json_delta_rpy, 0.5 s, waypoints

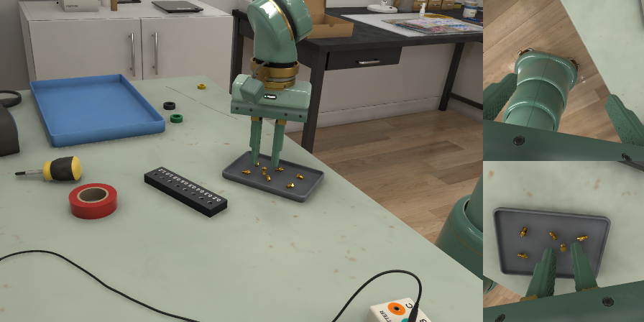R 213 -451 36, 0 -1 -100, 15 -99 1, 20. L 342 -65 182, 0 0 -100, 0 -100 0, 110. Camera 851 -305 360, -86 -25 -46, -31 95 6

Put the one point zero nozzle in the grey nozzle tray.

{"right": {"position": {"x": 0.2, "y": 0.0, "z": 80.0}, "rotation": {"roll": 0.3, "pitch": 0.2, "yaw": 0.0}, "grip": 0.37}, "left": {"position": {"x": 0.1, "y": -0.3, "z": -0.1}}}
